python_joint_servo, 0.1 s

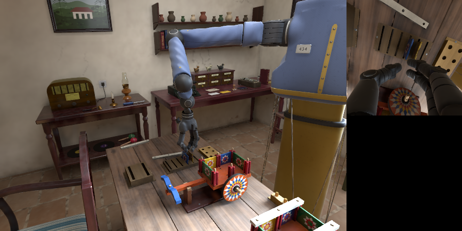R joints 93 62 -122 114 -62 -10 -34, 606 -424 122, 0 0 -100, -99 11 0, 11, tips 0 -18 177, 15 16 178, -15 16 178. Torso joints 920. Base. Camera 1353 223 676, -66 -67 -34, -70 71 -4
arm.servo_j([1.618, 1.074, -2.126, 1.982, -1.084, -0.180, -0.599])
arm.gripper.move(0.011)
arm.move_thumb(0.000, -0.018, 0.177)
arm.move_index(0.015, 0.016, 0.178)
arm.move_middle(-0.015, 0.016, 0.178)
torso.move(0.920)
base.move(0.000, 0.000, 0.000)

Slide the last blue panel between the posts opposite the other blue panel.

arm.servo_j([1.612, 1.105, -2.136, 1.970, -1.068, -0.182, -0.504])
torso.move(0.917)
